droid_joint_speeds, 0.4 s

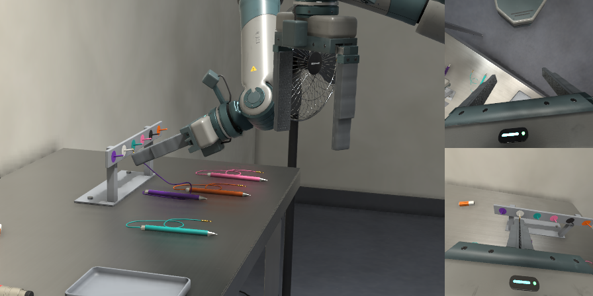R joints -62 137 21 116 27 -79 -37, 669 -520 90, 64 -63 -44, -70 -71 -1, 2. L joints 99 2 -83 80 -82 99 -101, 594 -97 216, 0 0 -100, 0 100 0, 128. Torso joints 683. Camera 1235 735 434, -50 -84 -23, -86 51 2

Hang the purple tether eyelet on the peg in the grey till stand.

[-0.01, -0.01, -0.01, -0.05, -0.01, 0.05, -0.01, 1.00, 0.00, 0.00, 0.00, 0.00, 0.00, 0.00, 0.00, 0.00, 0.000]
